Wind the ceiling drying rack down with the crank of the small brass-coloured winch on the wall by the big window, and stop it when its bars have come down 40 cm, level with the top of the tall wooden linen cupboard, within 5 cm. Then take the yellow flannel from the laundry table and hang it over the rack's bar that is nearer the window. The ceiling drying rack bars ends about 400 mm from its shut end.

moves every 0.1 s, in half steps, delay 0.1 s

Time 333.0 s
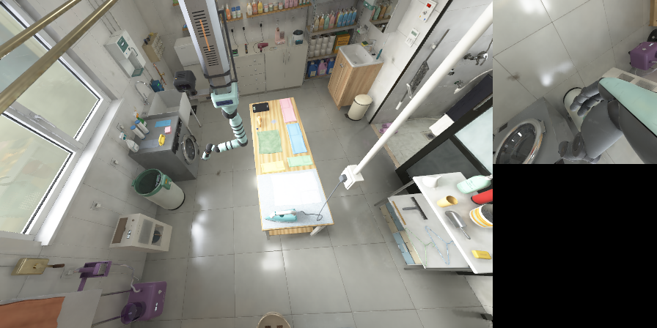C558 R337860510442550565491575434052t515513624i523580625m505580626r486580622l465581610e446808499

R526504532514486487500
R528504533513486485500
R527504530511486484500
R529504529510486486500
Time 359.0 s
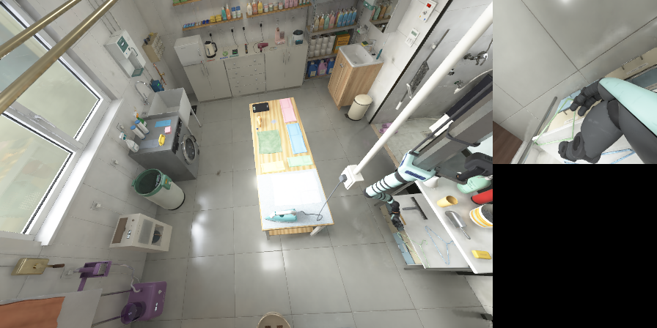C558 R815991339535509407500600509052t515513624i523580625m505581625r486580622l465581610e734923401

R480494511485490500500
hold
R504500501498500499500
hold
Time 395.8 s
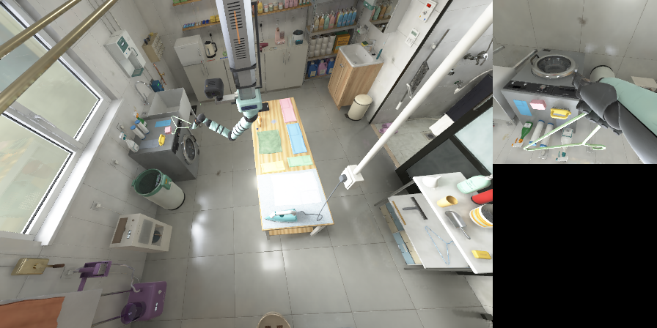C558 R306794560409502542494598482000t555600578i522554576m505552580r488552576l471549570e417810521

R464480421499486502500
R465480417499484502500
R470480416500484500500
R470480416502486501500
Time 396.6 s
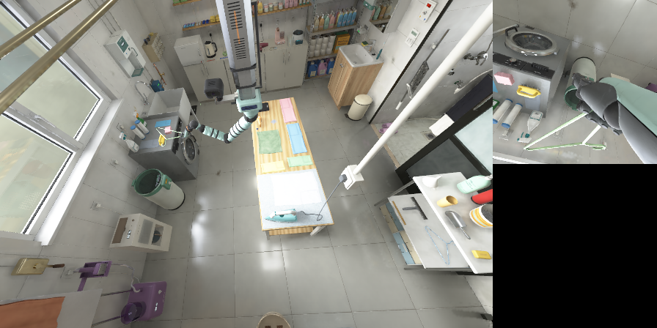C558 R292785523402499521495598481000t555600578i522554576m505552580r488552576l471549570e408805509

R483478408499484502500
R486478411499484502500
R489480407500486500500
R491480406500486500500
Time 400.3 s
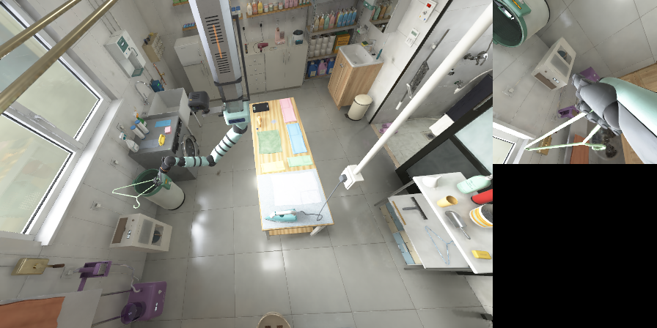C558 R277758379407494464502598479000t555600578i522554576m505552580r488552576l471549570e377787429

B543551499
B544553499
B545554499
B545554499
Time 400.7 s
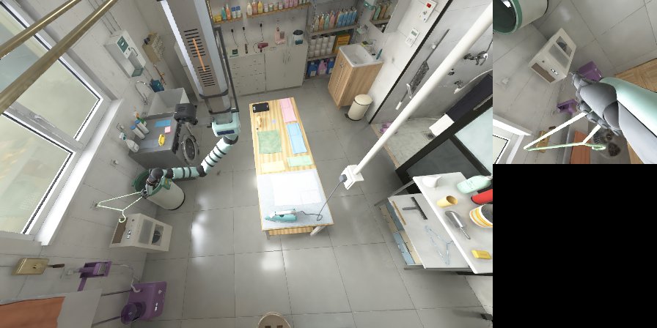C558 R256758352407494464502598479000t555600578i522554576m505552580r488552576l471549570e359787404

B545554499
B544553499
B542552499
B541550499
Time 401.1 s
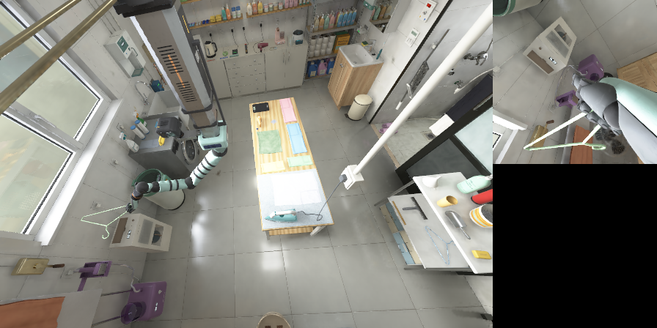C558 R240758331407494464502598479000t555600578i522554576m505552580r488552576l471549570e341787379

B539547499
B537544499
B534541499
B531537499
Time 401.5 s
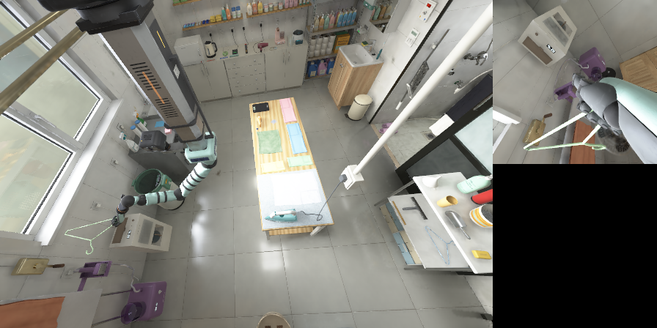C558 R224758310407494464502598479000t555600578i522554576m505552580r488552576l471549570e325787359

B527533499
B523528499
B519523499
B515518500
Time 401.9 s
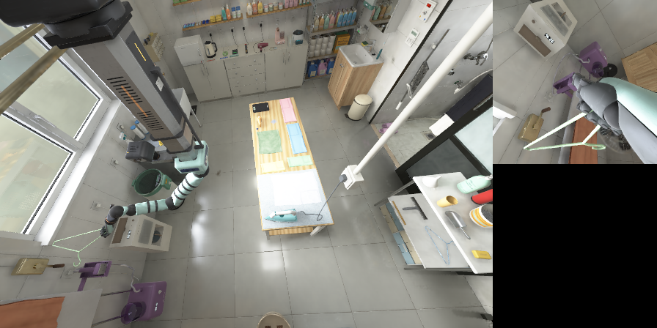C558 R213758296407494465502598479000t555600578i522554576m505552580r488552576l471549570e315787345

B511513500
B506508500
hold
hold
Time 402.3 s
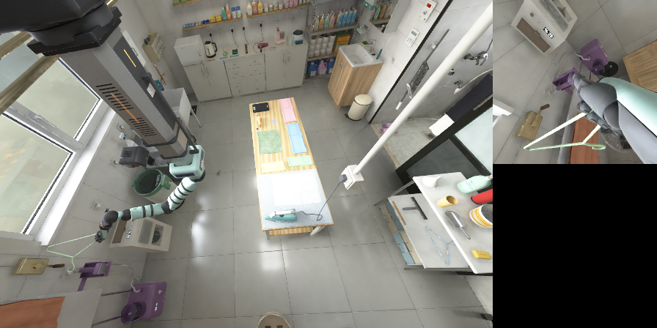C558 R209758290407494465502598479000t555600578i522554576m505552580r488552576l471549570e312786341

hold
hold
hold
B506501501
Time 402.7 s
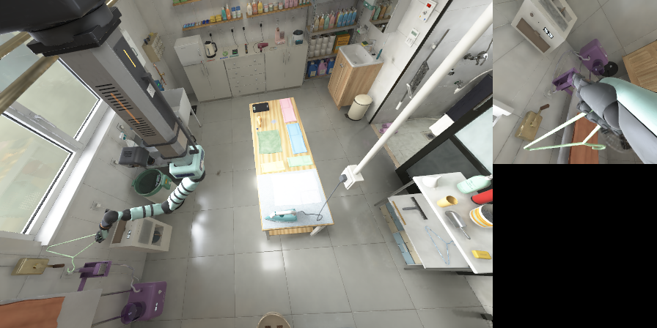C558 R209758291407494465502598479000t555600578i522554576m505552580r488552576l471549570e312787341

B519504502
B532508503
B537509504
B530505503
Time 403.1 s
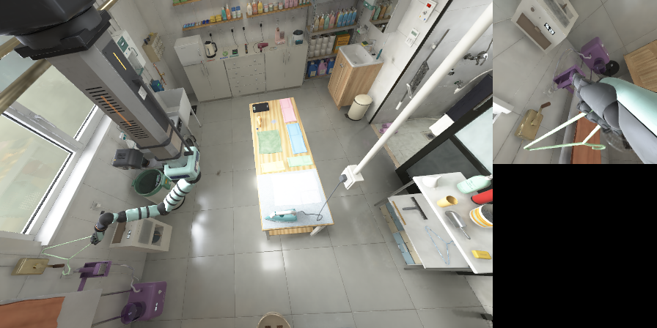C558 R197758285407494464502598479000t555600578i522554576m505552580r488552576l471549570e301787337

B514501501
hold
hold
hold
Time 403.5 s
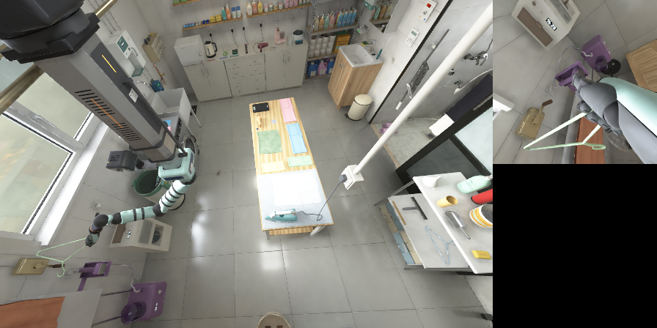C558 R195758285407494464502598479000t555600578i522554576m505552580r488552576l471549570e298787337

hold
hold
hold
R500502500
R500508500e500508500
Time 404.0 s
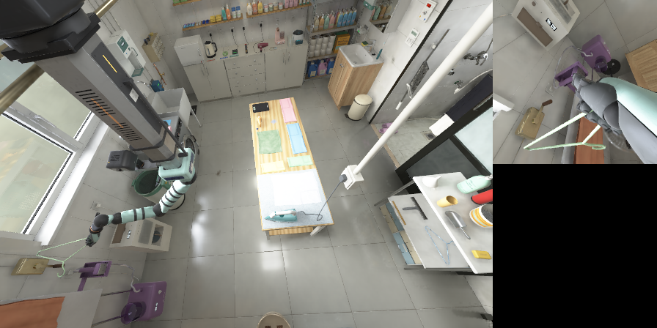C558 R195758285407494464502598479000t555600578i522554576m505552580r488552576l471549570e298787337

R500518500e500520500
R499528502e498530501
R500538500e499538502
R500546500e501542502
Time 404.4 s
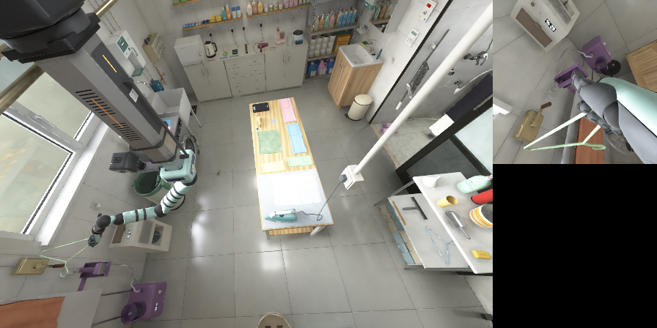C558 R195765285407494464502598479000t555600578i522554576m505552580r488552576l471549570e298793337

R501550498e503546503
R500548500e502544501
R500540500e500540500
R500536500e498538499
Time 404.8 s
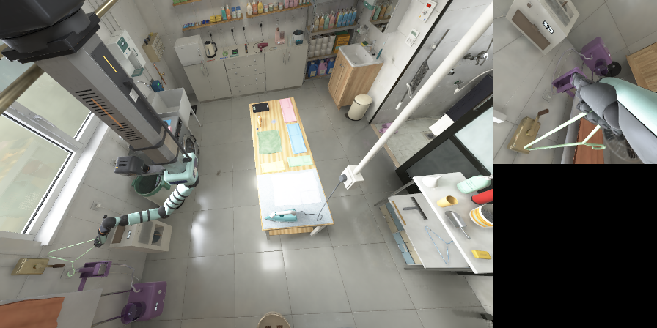C558 R195776285407494464502598479000t555600578i522554576m505552580r488552576l471549570e298803337

R500538500e498540499
R500540500e500542500
R500542500e499542502
R500542500e499542502
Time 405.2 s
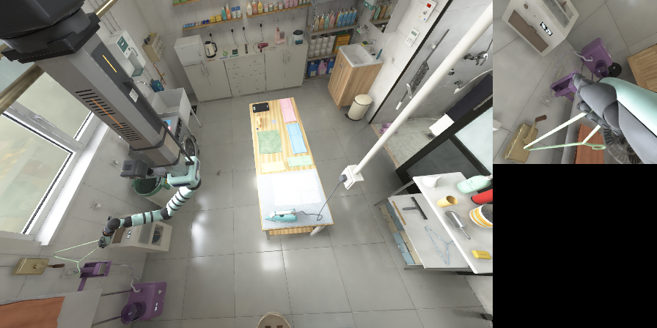C558 R195784285407494464502598479000t555600578i522554576m505552580r488552576l471549570e298812337

R500542500e500542500
R501542498e500542500
R501542498e500542500
R500540500e499540502
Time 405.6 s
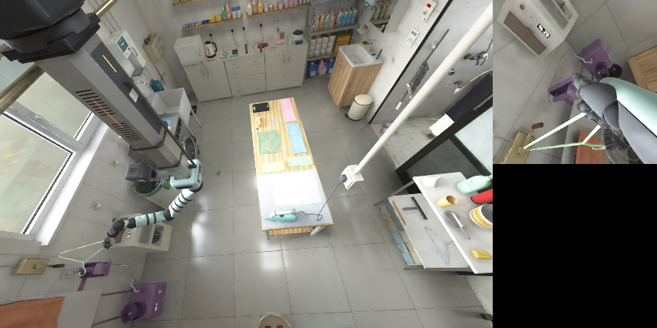C558 R195794285407494464502598479000t555600578i522554576m505552580r488552576l471549570e298821337

R500540500e499540502
R499538502e499540502
R500538500e500540500
R500538500e500540500
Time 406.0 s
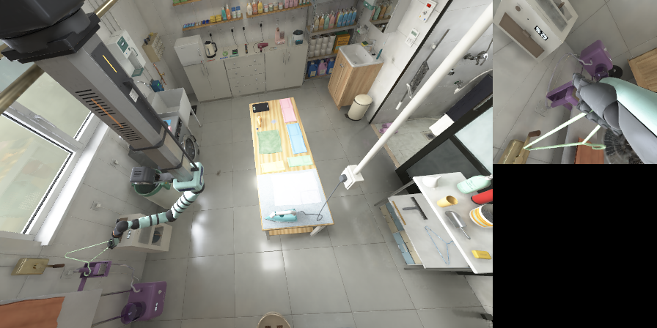C558 R195803285407494464502598479000t555600578i522554576m505552580r488552576l471549570e298830337

R501540498e500540500
R500540500e499540502
R500532500e498536499
R500522500e494528498
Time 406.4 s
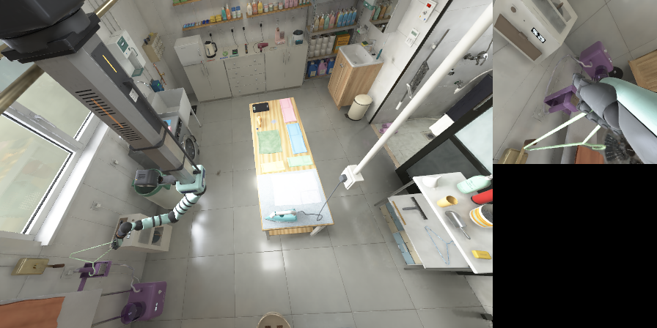C558 R195811285407494464502598479000t555600578i522554576m505552580r488552576l471549570e298839337

R500512500e496516499
hold
hold
hold
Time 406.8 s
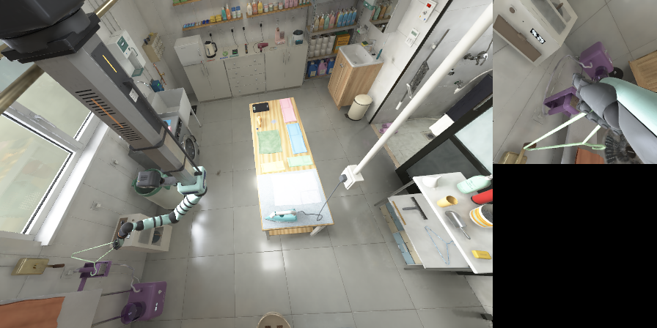C558 R195812285407494464502598479000t555600578i522554576m505552580r488552576l471549570e298841337

hold
hold
R491500474495502496500
R483500449490506491500
R480500440488508490500
